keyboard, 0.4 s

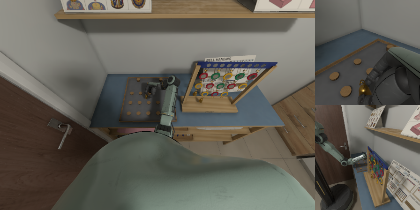R -85 681 528, -51 79 -34, -51 4 86, 8, tips 19 35 148, 21 72 150, 8 53 81, -13 48 73. Base. Camera 1549, 0 84 54, 100 0 0

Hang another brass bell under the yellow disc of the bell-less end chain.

> d35 r16 s46 i2 e16 l2 x8 middle 0 1 -3 ring 0 1 -3
